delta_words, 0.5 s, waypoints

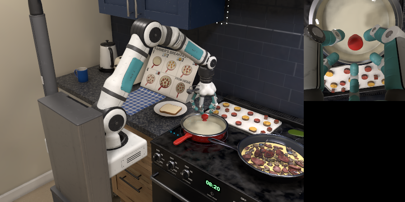R 250 727 1372, 0 100 0, 43 0 90, 62, tips 0 -39 147, 37 -12 147, 23 31 147, -23 31 147, -37 -12 147. Base. Camera 872, -1 44 90, 100 2 0

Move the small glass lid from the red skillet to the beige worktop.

R right 5 down 50 away 6t500500500i501500500m500500500r500500500l499500500 B500500500
